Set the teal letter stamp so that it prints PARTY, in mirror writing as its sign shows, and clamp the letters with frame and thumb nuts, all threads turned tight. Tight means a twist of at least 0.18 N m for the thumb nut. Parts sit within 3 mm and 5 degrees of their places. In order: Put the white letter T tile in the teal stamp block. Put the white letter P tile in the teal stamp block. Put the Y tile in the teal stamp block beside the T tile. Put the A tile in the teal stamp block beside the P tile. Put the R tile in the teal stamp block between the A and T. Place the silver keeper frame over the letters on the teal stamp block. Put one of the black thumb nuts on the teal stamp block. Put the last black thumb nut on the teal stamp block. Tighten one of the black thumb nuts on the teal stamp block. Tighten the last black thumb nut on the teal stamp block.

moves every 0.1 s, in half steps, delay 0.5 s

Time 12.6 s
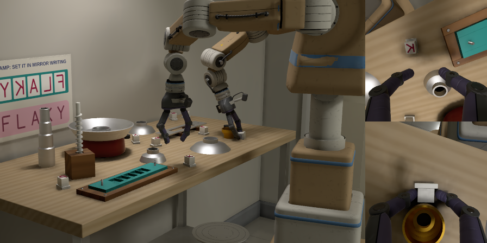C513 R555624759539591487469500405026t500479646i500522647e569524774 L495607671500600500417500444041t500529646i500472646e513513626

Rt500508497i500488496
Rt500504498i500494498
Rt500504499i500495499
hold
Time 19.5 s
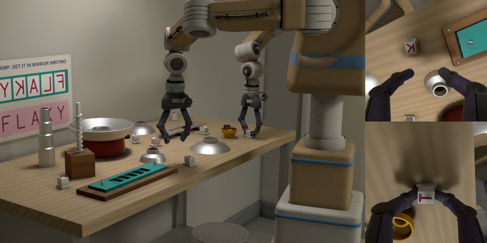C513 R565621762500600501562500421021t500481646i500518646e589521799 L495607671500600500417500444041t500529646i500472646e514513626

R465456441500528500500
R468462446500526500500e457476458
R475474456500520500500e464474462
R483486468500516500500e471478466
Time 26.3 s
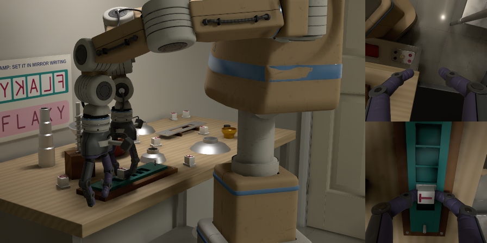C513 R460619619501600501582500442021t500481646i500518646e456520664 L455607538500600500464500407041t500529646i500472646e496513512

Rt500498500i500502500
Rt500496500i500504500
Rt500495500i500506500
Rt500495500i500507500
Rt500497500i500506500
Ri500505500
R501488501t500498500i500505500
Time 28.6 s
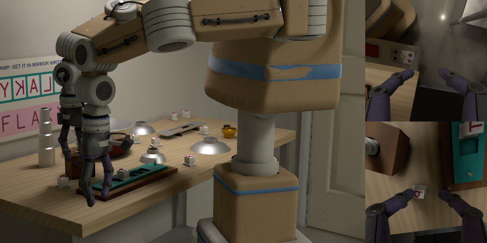C513 R422609614501600501566500425039t500472646i500528646e459515648 L455607538500600500464500407041t500529646i500472646e496513512

hold
hold
hold
R507508507500502500500
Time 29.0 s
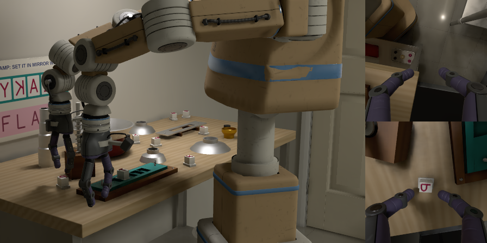C513 R419613613500600501564500423039t500472646i500528646e464522639 L455607537500600500464500407041t500529646i500472646e496513512

R509520508499504499500
R509528508
R506530505499502501500t500505500i500496500
R507528504
R506516503t500505500i500496500
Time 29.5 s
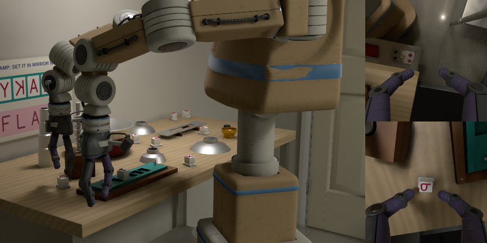C513 R419615613500600501563500423039t500472646i500528646e465523639 L455607538500600500464500407041t500529646i500472646e496513512

R504506504t500505500i500496500
Rt500505500i500496500
Rt500505500i500496500
R507496504t500505500i500496500
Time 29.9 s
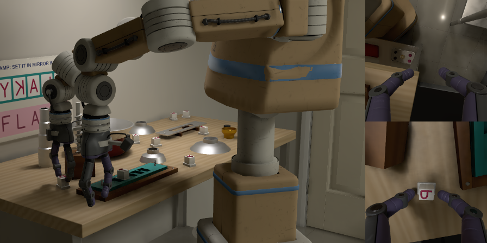C513 R419621614500600500562500422033t500475646i500525646e467528638 L455607538500600500464500407041t500529646i500472646e496513512

Rt500501499i500498499
Rt500505498i500492497
Rt500508496i500486495
Rt500510496i500485495
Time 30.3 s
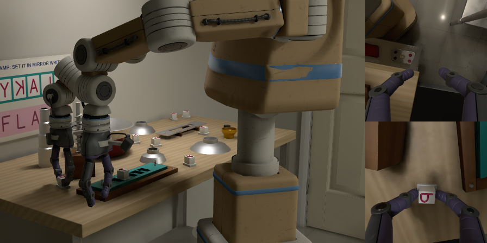C513 R419622614500600500562500422024t500481646i500522646e468530637 L455607538500600500464500407041t500529646i500472646e496513512

R507486504
R512472505t500509497
R529466510
R547464510501496499500
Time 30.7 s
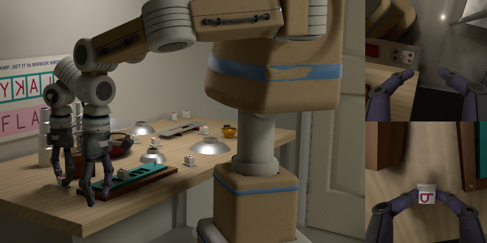C513 R419622614500600500562500422021t500482645i500520646e468530637 L455607538500600500464500407041t500529646i500472646e496513512

R557458509500490500500e456458587
R576460518500486500500e463462588
R595462529499486499500e472470588
R604468546500484497500
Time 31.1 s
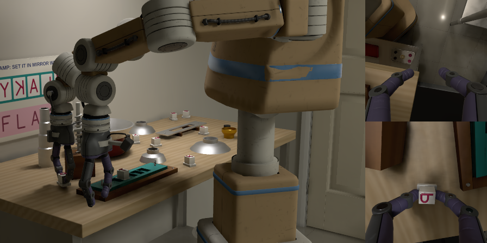C513 R422618614500600500562500422021t500482645i500520646e464525641 L455607537500600500464500407041t500529646i500472646e496513512

R609472564501482499500e488472581
R614480574503480497500e495478577
R615490572501482496500e500488559
R605500560501484496500e502488534
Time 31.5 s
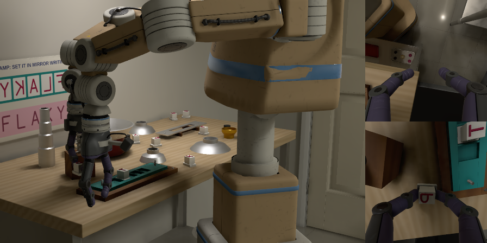C513 R438610618499600499569501428021t500482645i500520646e456517661 L455607538500600500464500407041t500529646i500472646e496513511

R594506551503486497500e500490521
R570516536
R545526522
R525532512
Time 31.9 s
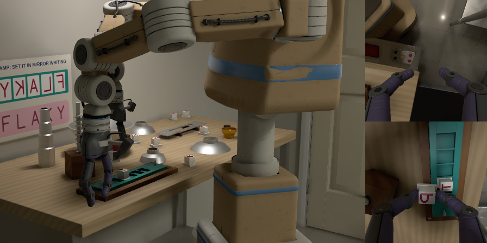C513 R457606630498600499578501437021t500482645i500520646e454513678 L455606538500600500464500407041t500529646i500472646e496512512

R512532505501498499500
R504522501
R503508500
hold
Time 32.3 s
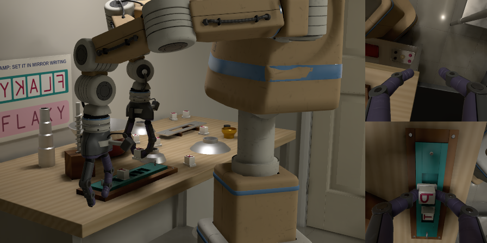C513 R472611638499600500581501442021t500482645i500520646e455514680 L455606538500600500464500407041t500529646i500472646e496513512

hold
hold
R501498501499500499500
R501502499
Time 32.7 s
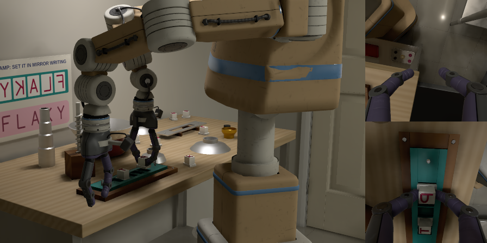C513 R473615639499600500582501443021t500482645i500520646e455518680 L455606538500600500464500407041t500529646i500472646e496513512

R500504497
R501504499
R503506500500502500500
R503508500
R501508499500500500500
R503506500
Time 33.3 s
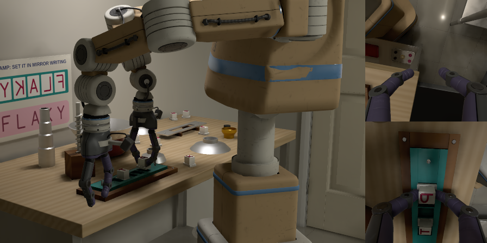C513 R473616638500600500582500443021t500482645i500520646e455519680 L455606538500600500464500407041t500529646i500472646e496513512

R501504501
hold
hold
R503498500i500487496
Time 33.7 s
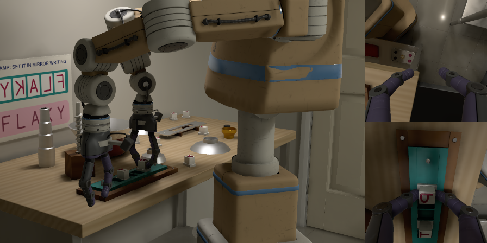C513 R473617638500600500582500442021t500482645i500520646e455520680 L455606538500600500464500407041t500529646i500472646e496513512

Rt500504498i500494498
Rt500499500i500501500
Rt500498500i500502500
Rt500496500i500504500
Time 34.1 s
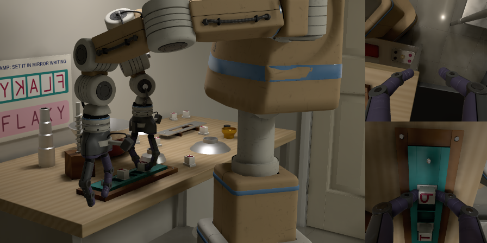C513 R473619638500600500582500442023t500481645i500520646e456521680 L455606538500600500464500407041t500529646i500472646e496513512

hold
Rt500496500
Rt500497500
Rt500497501i500501501
R503484500t500496501i500503501
R503466500
R500450508i500502500
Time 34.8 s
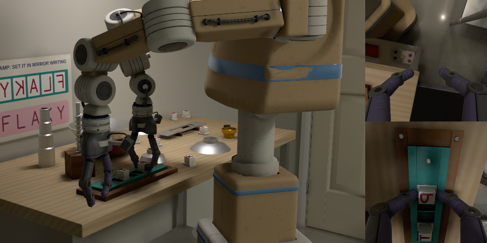C513 R473619638500600500582500442030t500477645i500524646e456521680 L455607538500600500464500407041t500529646i500472646e496513512

R498442520
R492440547500502500500
R485444579500506500500e517448588
R481450604501512499500
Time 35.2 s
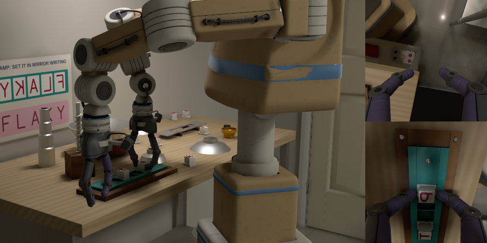C513 R473614638500600500582500442037t500473646i500526647e455519681 L455607538500600500464500407041t500529646i500472646e496513512

R480458620501518499500
R482464627500522500500
R485466632501526501500
R494472632503526500500
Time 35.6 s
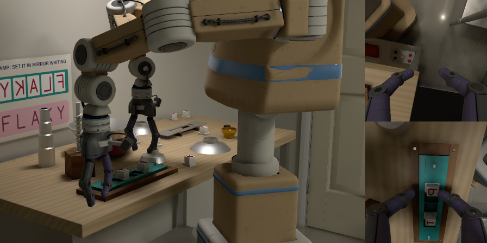C513 R471604648500600499581500441038t500472646i500527647e457509692 L455607538500600500464500407041t500529646i500472646e496513512

R501478633503524500500
R501488633503524500500
R498498636503526500500
R491510632503526500500
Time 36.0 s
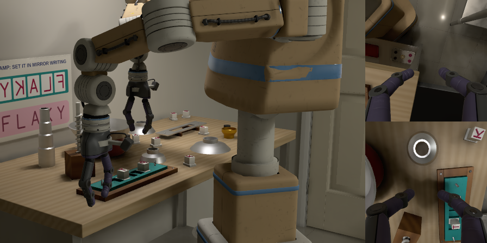C513 R466596678500600499569499428038t500472646i500527647e472505722 L455606538500600500464500407041t500529646i500472646e496513512

R484522631503526500500
R479534627504526501500
R476542619504524501500
R478548596503520503500
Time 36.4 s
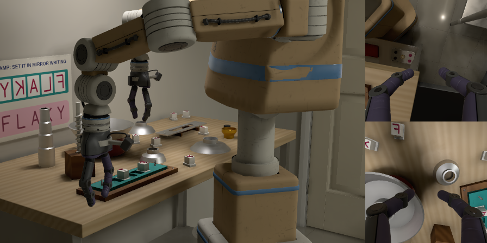C513 R466594705500600499555499417038t500472646i500527647e498509741 L455606538500600500464500407041t500529646i500472646e496513512

R484554572503518503500
R489548544504514501500
R495536523504508501500
R498522509503504503500
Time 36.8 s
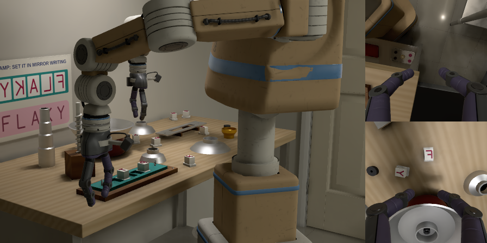C513 R461602731501600499540499408038t500472646i500527647e508512744 L455606538500600500464500407041t500529646i500472646e496513512

R501508501
hold
hold
hold
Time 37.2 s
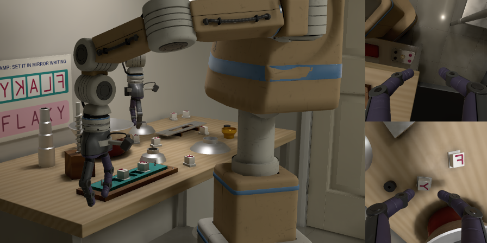C513 R459611739501600500532500405038t500472646i500527647e504512743 L455606538500600500464500407041t500529646i500472646e496513512

hold
hold
R501496499
hold
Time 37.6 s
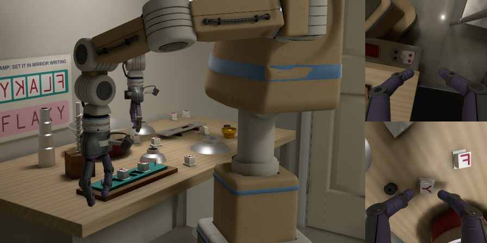C513 R459613739500600500532500405038t500472646i500527647e504512743 L455606538500600500464500407041t500529646i500472646e496513512

R503496497
R503496497
hold
R501498499500502500500
R501508499500504500500
R504520498500506500500
R504530498
R503532497500502500500t500506500i500495500
R501526499500502500500
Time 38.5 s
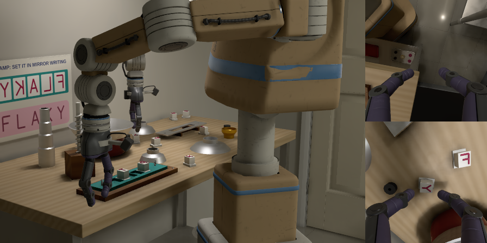C513 R459613739500600500531500405038t500472646i500527647e504512743 L455606538500600500464500407041t500529646i500472646e496513512

R501516499t500506500i500495500
Rt500506500i500495500
Rt500506500i500495500
Rt500506500i500495500
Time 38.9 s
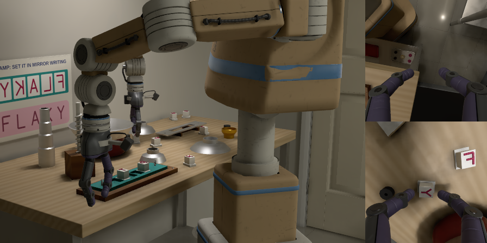C513 R459620739501600500528500404034t500475646i500525647e500513742 L455606538500600500464500407041t500529646i500472646e496513512

Rt500503499i500496499
Rt500506497i500489496
Rt500510495i500484493
R504492498500498500500i500484494
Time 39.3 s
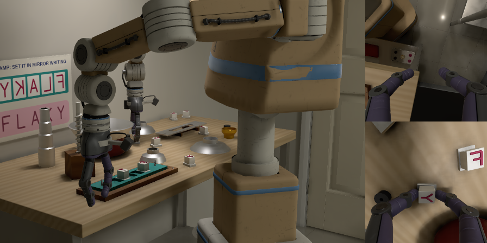C513 R459622739500600500528500404024t500481647i500521647e499514741 L455606538500600500464500407041t500529646i500472646e496513512

R503476497500492500500t500511496i500484494
R505456494500480500500
R513436480500460500500
R522424461500438500500
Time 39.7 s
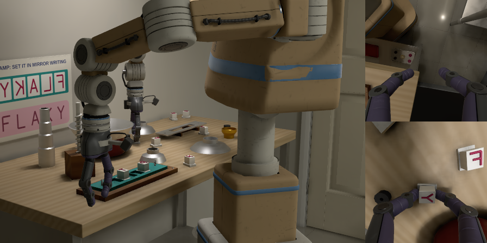C513 R459622739500600500528500404021t500482646i500520646e499514741 L455606538500600500464500407041t500529646i500472646e496513512

R537424436500420500500
R548436417500412500500
R546446401500408500500
R539452389500404497500
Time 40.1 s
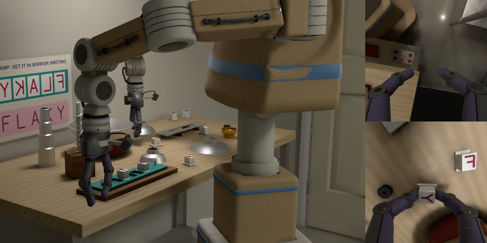C513 R460614737500600500542500409021t500482646i500520646e504512743 L455606538500600500464500407041t500529646i500472646e496513512

R524460381500404497500
R510468379499406499500
R495472377499404499500
R485476373499404499500e375474432 Le500500503
